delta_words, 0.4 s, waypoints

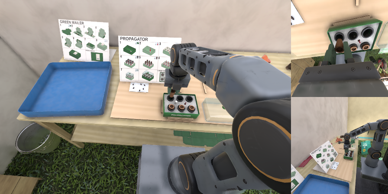R 126 439 358, 0 100 0, 100 0 -7, 24. Base. Camera 553, 0 81 59, 100 0 0

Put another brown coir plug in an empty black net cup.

R down 25 ccw 1 close 1
